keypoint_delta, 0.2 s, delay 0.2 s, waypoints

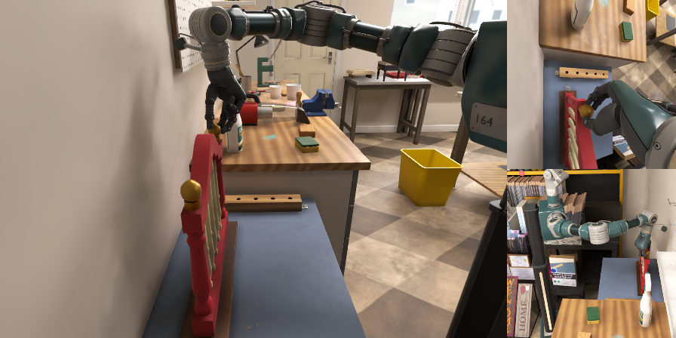R -94 202 709, -23 88 -41, 53 47 71, 23, tips 17 29 124, 24 68 126, 6 65 125, -10 43 56, -22 41 51. Base. Camera 1295, -1 41 91, 100 1 0

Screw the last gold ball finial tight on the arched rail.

R489500504525497483517503500t500497500i500504500m500502500r501499501l501499501 B500500500
